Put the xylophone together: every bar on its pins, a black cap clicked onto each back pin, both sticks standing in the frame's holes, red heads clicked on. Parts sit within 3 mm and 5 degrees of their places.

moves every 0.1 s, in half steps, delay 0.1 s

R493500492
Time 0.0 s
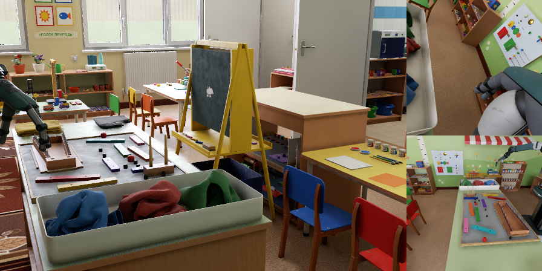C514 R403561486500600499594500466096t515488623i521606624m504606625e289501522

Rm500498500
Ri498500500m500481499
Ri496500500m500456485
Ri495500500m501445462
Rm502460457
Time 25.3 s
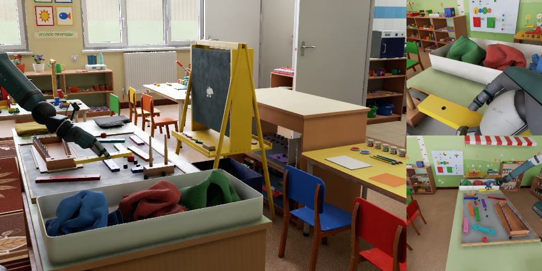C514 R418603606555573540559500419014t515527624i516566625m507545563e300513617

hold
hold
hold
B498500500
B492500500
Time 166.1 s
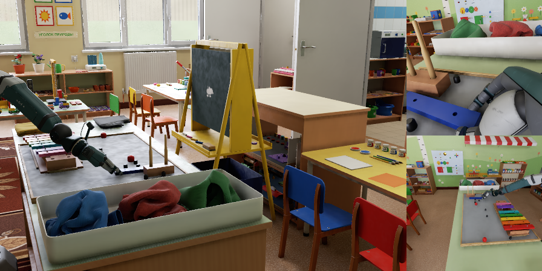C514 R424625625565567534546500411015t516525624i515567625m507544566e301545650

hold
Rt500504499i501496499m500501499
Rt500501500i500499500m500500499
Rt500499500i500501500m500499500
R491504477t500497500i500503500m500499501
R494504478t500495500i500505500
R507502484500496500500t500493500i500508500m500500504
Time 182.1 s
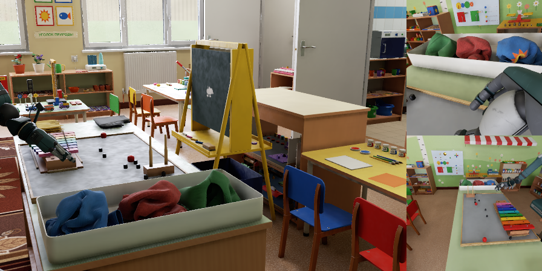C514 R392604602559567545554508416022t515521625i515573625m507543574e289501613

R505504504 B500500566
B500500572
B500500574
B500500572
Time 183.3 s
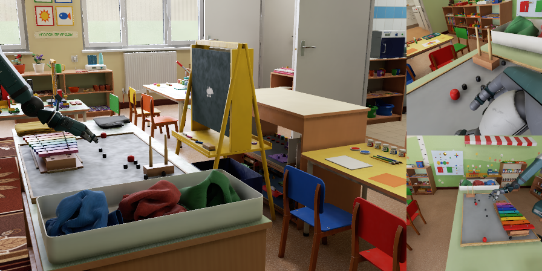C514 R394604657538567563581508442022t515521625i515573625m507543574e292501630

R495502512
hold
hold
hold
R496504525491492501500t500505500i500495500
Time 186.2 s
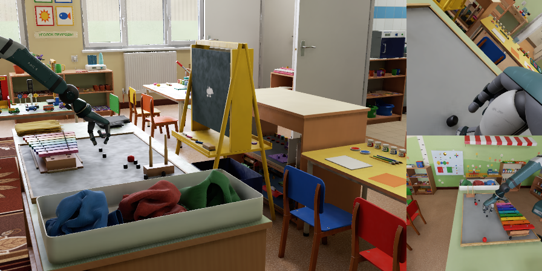C514 R394617694500600499589500546014t515526624i515568626m507543575e304512647

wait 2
R492502514
R491502517499500498500
R491502519
R489500520
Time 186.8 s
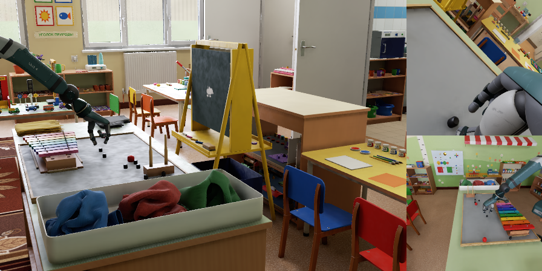C514 R394617694500600500588500547014t515526624i515568626m507543575e304512647

R489500520
hold
R492502514
hold
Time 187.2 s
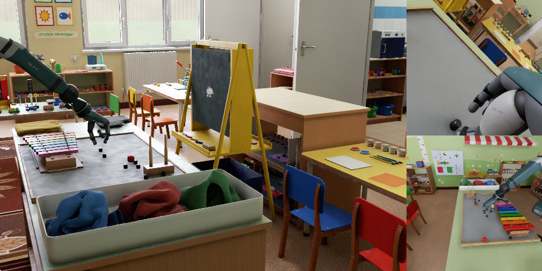C514 R393617695500600500588500547014t515526624i515568626m507543575e304512648

hold
R491518512
R491534512
R494540513
R494532513
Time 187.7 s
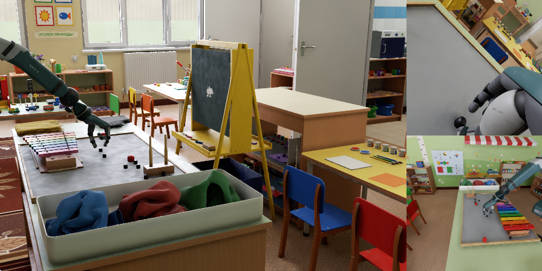C514 R393622695500600500588500547014t515526624i515568626m507543575e306514649

R493520511
hold
hold
Rt500505500i500495500
hold
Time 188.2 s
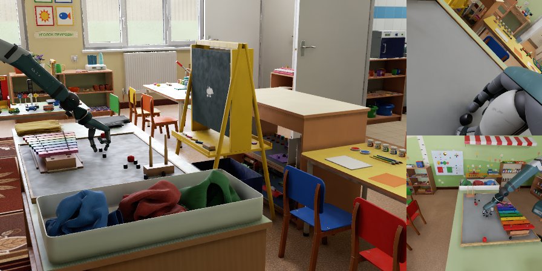C514 R393625695500600500588500547014t515526624i515568626m507543575e307515649

Ri500494500
Rt500504500i500494500
Ri501493500
Rt500504500i501492499
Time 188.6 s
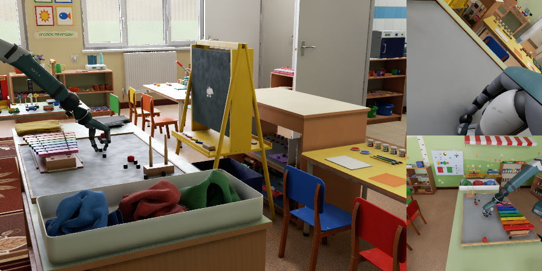C514 R393624695500600500588500547006t515532624i515562626m507543575e307515649

Rt500504500i501492499
Rt500502499i501495498m500500499
Rt501506498i502492497m500500498
Rt501510497i502490497m500500497
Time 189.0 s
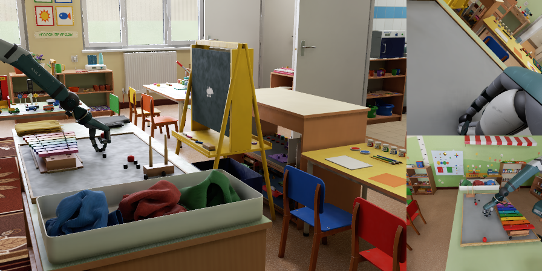C514 R393624695500600500588500547003t515532625i516558626m507543574e307515649

Ri501491497m500500497
Rm500500497
Rm500500497
Rt501509497m500500497
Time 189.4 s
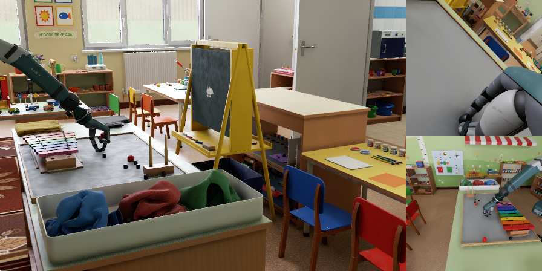C514 R393625695500600500588500547002t515533624i516557626m507543570e307515649

hold
R492496514m500500497
R492474514
R487452517499500498500m500500497
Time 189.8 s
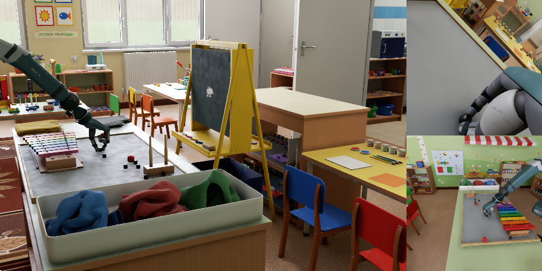C514 R393623695500600500588500547003t515533624i516557625m507544567e307514649

R460444530499496498500
R431452548498490501500m500500497
R410462560498486501500
R405470563497484499500
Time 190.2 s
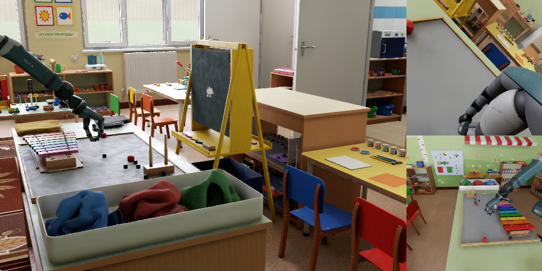C514 R383613701500600500585500553003t515533624i516557625m507544564e298508648

R401474565499482498500m500501499
R399474566499482498500
R398474567500482500500
R398474567498482501500
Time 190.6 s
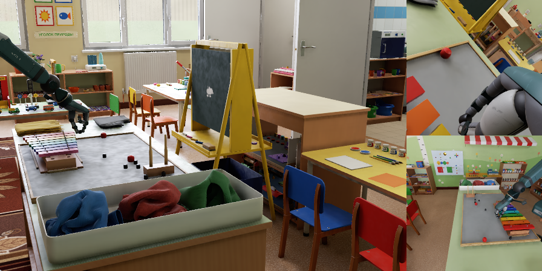C514 R366607711501600500577499563003t515533624i516557625m507545563e287502647

R399476566498482501500
R405482563498482501500
R427500550500488500500
R450516534500492500500
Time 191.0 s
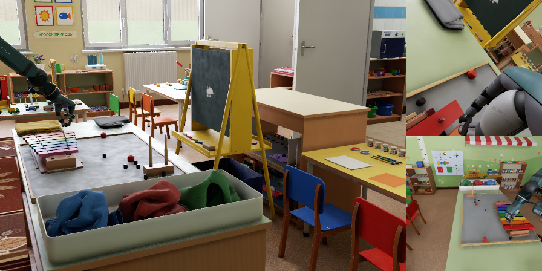C514 R350603720500600500569500572003t515533624i516557625m507545563e280500647

R469518523
hold
hold
hold
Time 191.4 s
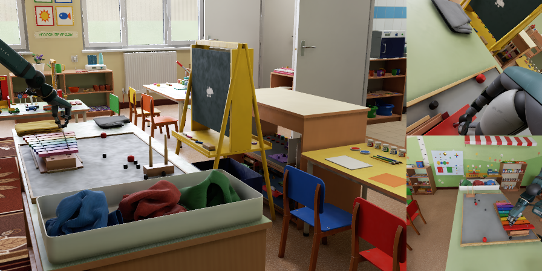C514 R348605721500600500568500573003t515533624i516557625m507545563e280500648

R486506513497500499500t502510497
R486512513496498500500
R486516513
R486516513497500499500
R485514511
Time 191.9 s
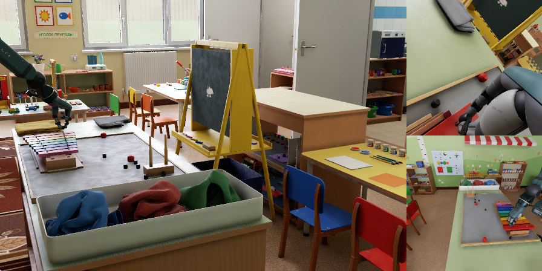C514 R348608721500600498567502574003t516533624i516558626m507545563e281501649

R485514511
R488510512
hold
hold
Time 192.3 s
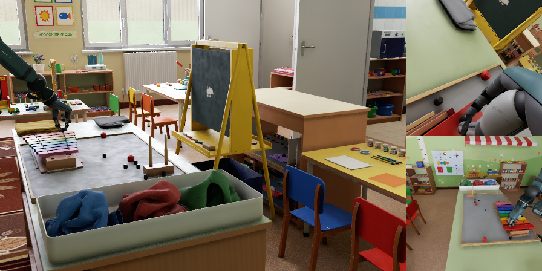C514 R348610721499600498567502574003t516533624i516558625m507545563e282501650

hold
R486502513t501505499i501496499
Rt500501500i500499500
Rt500498500i500502500
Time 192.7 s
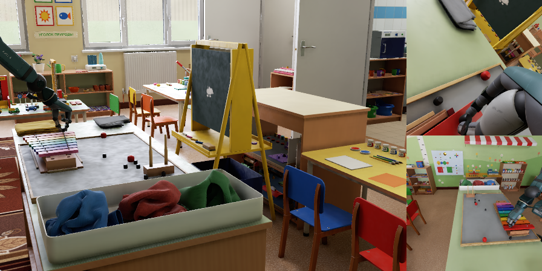C514 R348610721499600498567502574004t516532624i516558626m507545563e282501650

R486500513t500496500i499504500
R486488513t500494500i499509500m500500502
R486476513t500494500i499508500m500497504
R486472513t500498500i500505500m499499507
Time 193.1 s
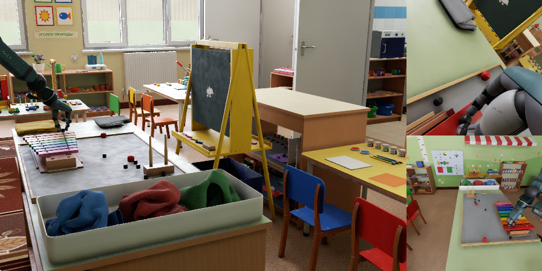C514 R348608721499600498567502574012t515527624i515564626m507544564e281501649

R485478511i500501500m499500504
Rm500500503
Rm500500502
R488502512m500500502
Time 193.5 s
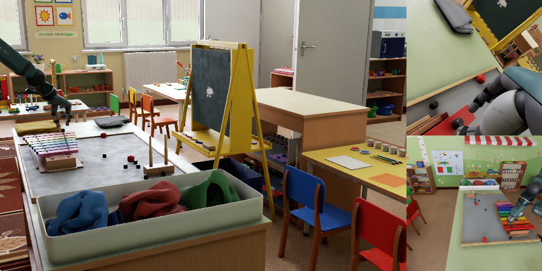C514 R348604721499600498567502574014t515526624i515567626m506543569e280500648

Rm500500502
Rm500500502
Rm500500502
R500504500499504498500m500500502
R526508480499512498500m500500502
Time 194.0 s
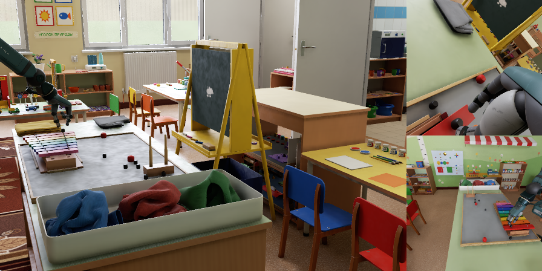C514 R348604721500600498567502574013t515526624i515567626m506543572e280500648

R552512458499520498500m500501502
R569514443499524498500
R577516437499526498500
R579518433499526498500
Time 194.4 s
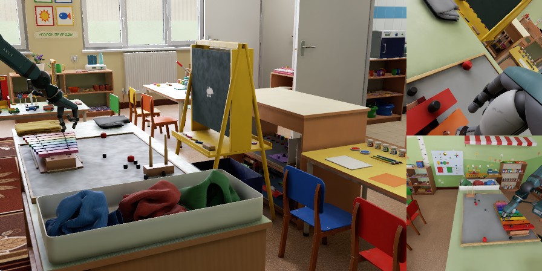C514 R361606710499600498576502565014t515526624i515567626m507543574e286501646

R582516434499526498500
R583516433501526497500
R582516431499524498500
R582516431499524498500
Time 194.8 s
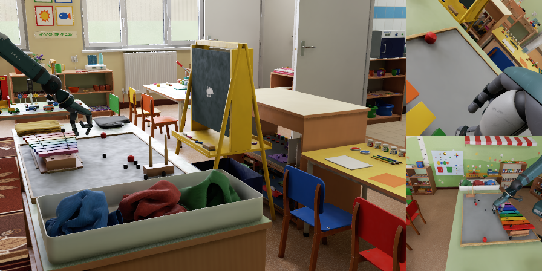C514 R379609695499600500586501550014t515526624i515567626m507543574e294504643

R583516433499522498500
R582518434500522496500
R566522447498518497500
R541530467499512498500
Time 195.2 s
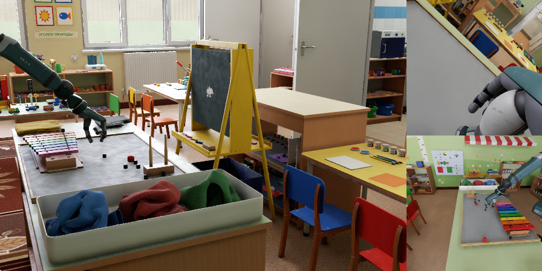C514 R397613679499600500593500537014t515526624i515567626m507543574e303509641

R519528489
R504516502
R496504509
hold
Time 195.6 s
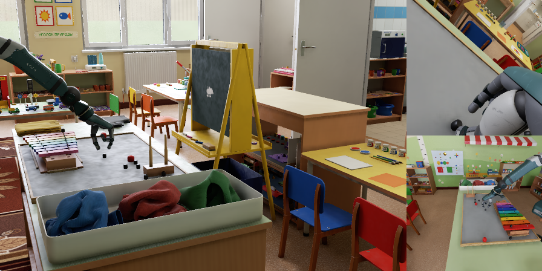C514 R401617675499600500594501534014t515526624i515567626m507543574e307511640

hold
hold
R494518510t500499500i500501500
R494534510
R495542512
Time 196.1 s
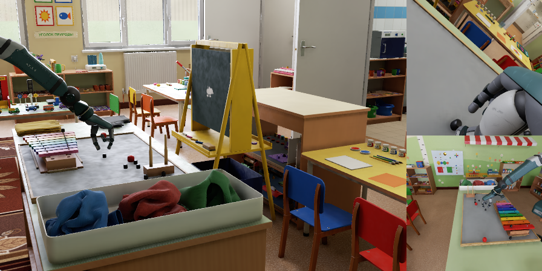C514 R401619675500600500594500534014t515526624i515568626m507543574e308513641

R494534513
R494520513
hold
hold
